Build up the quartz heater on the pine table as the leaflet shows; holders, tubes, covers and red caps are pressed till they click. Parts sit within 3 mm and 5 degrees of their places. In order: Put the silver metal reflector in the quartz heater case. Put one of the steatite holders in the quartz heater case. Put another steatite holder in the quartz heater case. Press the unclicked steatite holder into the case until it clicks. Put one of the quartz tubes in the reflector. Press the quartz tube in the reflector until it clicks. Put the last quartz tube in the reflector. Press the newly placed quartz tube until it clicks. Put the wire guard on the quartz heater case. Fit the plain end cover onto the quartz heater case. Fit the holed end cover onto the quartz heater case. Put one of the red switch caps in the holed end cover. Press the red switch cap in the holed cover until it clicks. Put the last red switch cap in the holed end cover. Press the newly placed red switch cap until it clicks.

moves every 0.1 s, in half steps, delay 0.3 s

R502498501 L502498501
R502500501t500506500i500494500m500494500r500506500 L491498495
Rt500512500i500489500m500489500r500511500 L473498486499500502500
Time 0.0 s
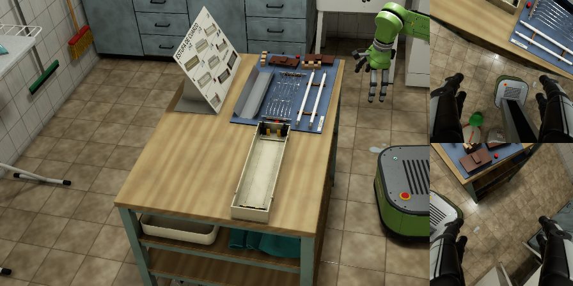C541 R628753783461592502440473575126t518426647i518574647m482574647r482426647e694728727 L602750599486598511491488599126t518574647i518426647m482426647r482574647e676716622

Rt500511500i500489500m500489500r500511500 L451494474495498509500
Rt500509499i500489499m500489499r500511499 L434488467490496520500
Rt500506500i500489500m500489500r500511500 L425484463488496530500
Rt500505500i500489500m500489500r500511500 L426480461484494535500
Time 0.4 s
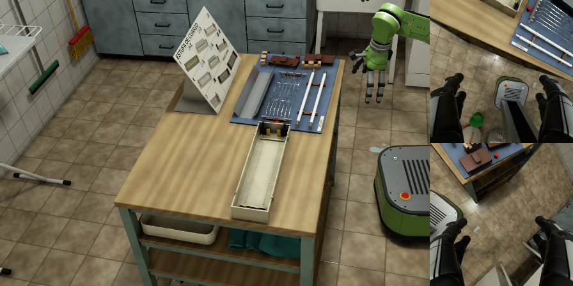C541 R628753784461592502440473575114t518435647i518565647m482565647r482435647e694728727 L598749597485598511491488599126t518574647i518426647m482426647r482574647e673716620

Rt500506500i500488500m500488500r500512500 L437478466485494533500
Rt500507500i500489500m500489500r500511500 L453482474488496528500
Rt500508500i500489500m500489500r500511500 L471488484491498518500
Rt500508500i500488500m500488500r500512500 L490494493495498509500
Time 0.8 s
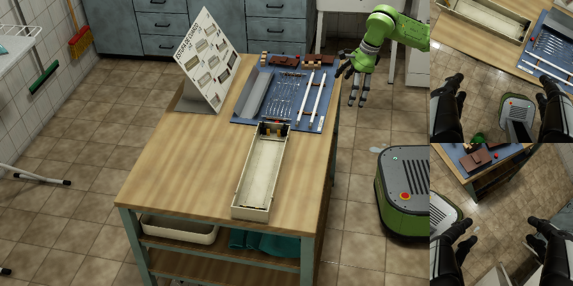C541 R628753783461592502440473575093t518443647i518552647m482552647r482448647e694728727 L582746589466594501489495599126t518574647i518426647m482426647r482574647e666721617

Rt500508500i500488500m500488500r500512500
Rt500509500i500488500m500488500r500512500
Rt500509500i500488500m500488500r500512500
Rt500511500i500488500m500488500r500512500
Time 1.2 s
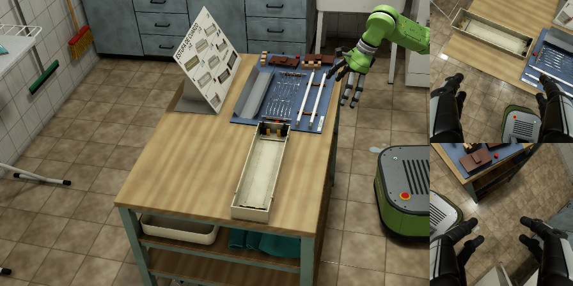C541 R628753783461592502440473575070t518453647i518539647m482539647r482461647e694728727 L576744586456590496488499599126t518574647i518426647m482426647r482574647e665724616

Rt500512500i500487500m500487500r500513500
R504498499t500512500i500493500m500493500r500507500 L504498501
Rt500512500i500494500m500494500r500506500
Rt500513500i500496500m500496500r500504500 L504498501
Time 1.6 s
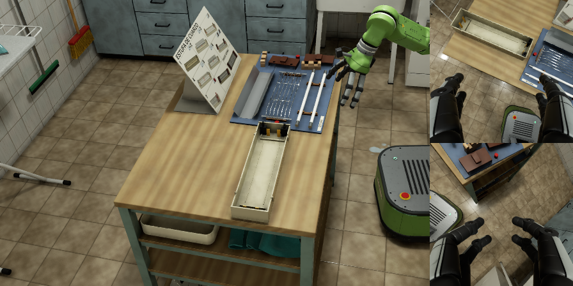C541 R628753784461592502440473575044t518465647i518525647m482525647r482475647e694728727 L576744586456590496488499599126t518574647i518426647m482426647r482574647e665724617

Rt500504499i500492498m500492498r500508498
Rt500514494i500476490m500476490r500524490
Rt500502499i500498499m500498499r500502499
Rt500510497i500490496m500490496r500510496e497510503 Le500498500
